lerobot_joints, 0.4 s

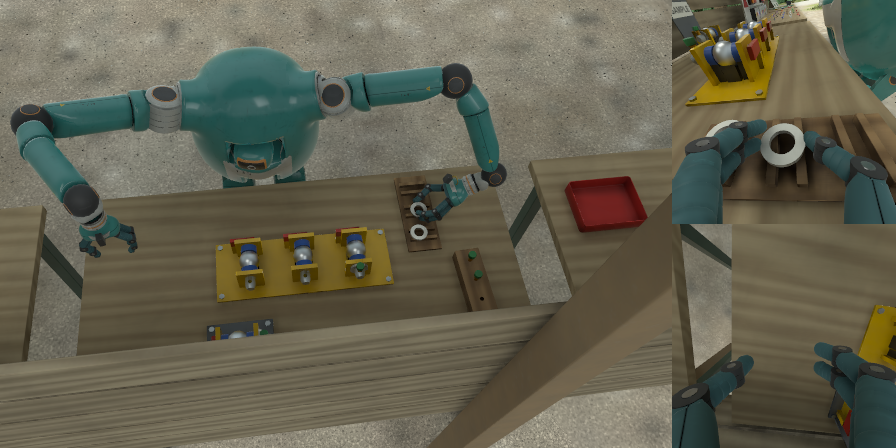R joints 120 99 -86 109 110 -95 -65, 424 -373 205, -1 0 -100, -19 98 0, 66, tips 0 -42 146, 12 41 147, -12 41 147. L joints 80 110 -117 84 1 82 116, 288 468 37, 9 -87 -48, -98 -1 -18, 42, tips 0 30 145, 12 -27 146, -12 -32 146. Torso joints 438. Base. Camera 1164 75 1558, -48 8 -87, 12 99 2
{"right_j1.pos": 119.5, "right_j2.pos": 98.7, "right_j3.pos": -86.2, "right_j4.pos": 108.8, "right_j5.pos": 110.2, "right_j6.pos": -95.0, "right_j7.pos": -65.0, "right_grip.pos": 52, "right_thumb_x.pos": 0.0, "right_thumb_y.pos": -42.3, "right_thumb_z.pos": 145.5, "right_index_x.pos": 11.5, "right_index_y.pos": 40.8, "right_index_z.pos": 146.8, "right_middle_x.pos": -11.5, "right_middle_y.pos": 40.8, "right_middle_z.pos": 146.8, "left_j1.pos": 79.8, "left_j2.pos": 109.9, "left_j3.pos": -117.2, "left_j4.pos": 84.2, "left_j5.pos": 0.5, "left_j6.pos": 82.0, "left_j7.pos": 115.8, "left_grip.pos": 33, "left_thumb_x.pos": 0.0, "left_thumb_y.pos": 29.7, "left_thumb_z.pos": 144.9, "left_index_x.pos": 11.5, "left_index_y.pos": -26.7, "left_index_z.pos": 145.6, "left_middle_x.pos": -11.5, "left_middle_y.pos": -31.9, "left_middle_z.pos": 146.4, "t1.pos": 437.6, "forward.pos": 0.0, "left.pos": 0.0, "turn_left.pos": 0.0}

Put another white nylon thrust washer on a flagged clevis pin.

{"right_j1.pos": 119.5, "right_j2.pos": 98.6, "right_j3.pos": -86.2, "right_j4.pos": 108.7, "right_j5.pos": 110.2, "right_j6.pos": -95.0, "right_j7.pos": -65.0, "right_grip.pos": 52, "right_thumb_x.pos": 0.0, "right_thumb_y.pos": -42.0, "right_thumb_z.pos": 145.5, "right_index_x.pos": 11.5, "right_index_y.pos": 41.4, "right_index_z.pos": 146.8, "right_middle_x.pos": -11.5, "right_middle_y.pos": 41.4, "right_middle_z.pos": 146.8, "left_j1.pos": 81.5, "left_j2.pos": 114.0, "left_j3.pos": -113.9, "left_j4.pos": 86.3, "left_j5.pos": -2.4, "left_j6.pos": 83.6, "left_j7.pos": 120.8, "left_grip.pos": 21, "left_thumb_x.pos": 0.0, "left_thumb_y.pos": 25.9, "left_thumb_z.pos": 143.8, "left_index_x.pos": 11.5, "left_index_y.pos": -26.4, "left_index_z.pos": 145.5, "left_middle_x.pos": -11.5, "left_middle_y.pos": -25.8, "left_middle_z.pos": 145.4, "t1.pos": 437.6, "forward.pos": 0.0, "left.pos": 0.0, "turn_left.pos": 0.0}
